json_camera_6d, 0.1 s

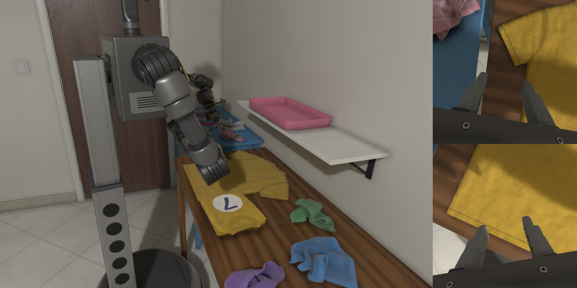R -104 59 1347, 30 66 69, 79 24 -57, 50. L 19 -89 1611, 39 81 43, 21 38 -90, 50. Base. Camera 699, 1 -93 -38
{"right": {"position": [-0.104, 0.059, 1.347], "rotation": [0.538, -0.715, 0.447, 0.788, 0.238, -0.568], "gripper": 0.050}, "left": {"position": [0.019, -0.089, 1.611], "rotation": [0.899, -0.438, 0.019, 0.205, 0.382, -0.901], "gripper": 0.050}, "base": [0.000, 0.000, 0.000]}

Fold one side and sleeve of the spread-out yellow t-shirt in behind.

{"right": {"position": [-0.117, 0.063, 1.378], "rotation": [0.489, -0.741, 0.460, 0.826, 0.224, -0.518], "gripper": 0.036}, "left": {"position": [0.050, -0.070, 1.629], "rotation": [0.840, -0.532, 0.104, 0.339, 0.366, -0.867], "gripper": 0.036}, "base": [0.000, 0.000, 0.000]}
